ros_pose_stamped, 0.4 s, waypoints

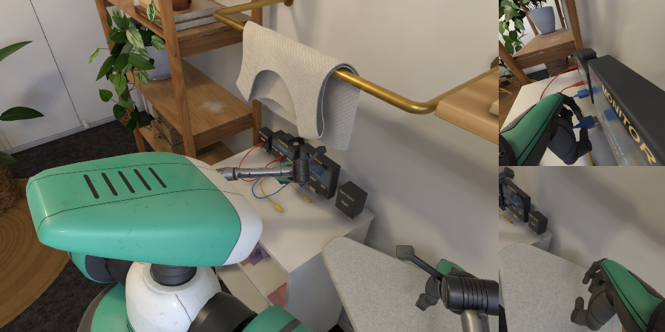R 432 -343 202, 0 15 -99, 100 0 0, 15, tips 17 25 106, 17 68 108, 7 43 74, -10 40 66, -21 39 59. L 688 161 38, 40 -7 -91, -18 -98 -1, 8, tips 18 -31 107, 19 -62 109, 7 -45 63, -10 -42 56, -22 -42 51. Base. Camera -75 -315 868, 56 51 -65, 66 -75 -2
right_pose: {position: {x: 0.4323, y: -0.3430, z: 0.2025}, orientation: {x: -0.707, y: -0.704, z: -0.052, w: 0.052}}
right_gripper: {position: 0.0154}
right_thumb: {thumb_x: 0.0172, thumb_y: 0.0254, thumb_z: 0.1062}
right_index: {index_x: 0.0171, index_y: 0.0683, index_z: 0.1078}
right_middle: {middle_x: 0.0066, middle_y: 0.0434, middle_z: 0.0744}
right_ring: {ring_x: -0.0096, ring_y: 0.0400, ring_z: 0.0655}
right_little: {little_x: -0.0214, little_y: 0.0388, little_z: 0.0594}
left_pose: {position: {x: 0.6880, y: 0.1611, z: 0.0379}, orientation: {x: 0.974, y: -0.088, z: 0.209, w: 0.015}}
left_gripper: {position: 0.0077}
left_thumb: {thumb_x: 0.0180, thumb_y: -0.0305, thumb_z: 0.1069}
left_index: {index_x: 0.0193, index_y: -0.0616, index_z: 0.1088}
left_middle: {middle_x: 0.0067, middle_y: -0.0449, middle_z: 0.0626}
left_ring: {ring_x: -0.0097, ring_y: -0.0423, ring_z: 0.0564}
left_little: {little_x: -0.0219, little_y: -0.0415, little_z: 0.0509}
base: {forward: 0.0000, left: 0.0000, turn_left: 0.000}

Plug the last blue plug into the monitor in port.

right_pose: {position: {x: 0.4321, y: -0.3428, z: 0.2026}, orientation: {x: -0.707, y: -0.704, z: -0.052, w: 0.052}}
right_gripper: {position: 0.0151}
right_thumb: {thumb_x: 0.0171, thumb_y: 0.0253, thumb_z: 0.1062}
right_index: {index_x: 0.0166, index_y: 0.0680, index_z: 0.1077}
right_middle: {middle_x: 0.0066, middle_y: 0.0435, middle_z: 0.0737}
right_ring: {ring_x: -0.0096, ring_y: 0.0400, ring_z: 0.0651}
right_little: {little_x: -0.0208, little_y: 0.0388, little_z: 0.0597}
left_pose: {position: {x: 0.6943, y: 0.1600, z: 0.0384}, orientation: {x: 0.974, y: -0.088, z: 0.209, w: 0.015}}
left_gripper: {position: 0.0000}
left_thumb: {thumb_x: 0.0197, thumb_y: -0.0503, thumb_z: 0.0956}
left_index: {index_x: 0.0218, index_y: -0.0409, index_z: 0.0951}
left_middle: {middle_x: 0.0067, middle_y: -0.0450, middle_z: 0.0626}
left_ring: {ring_x: -0.0099, ring_y: -0.0421, ring_z: 0.0564}
left_little: {little_x: -0.0216, little_y: -0.0416, little_z: 0.0508}
base: {forward: 0.0001, left: -0.0001, turn_left: 0.000}
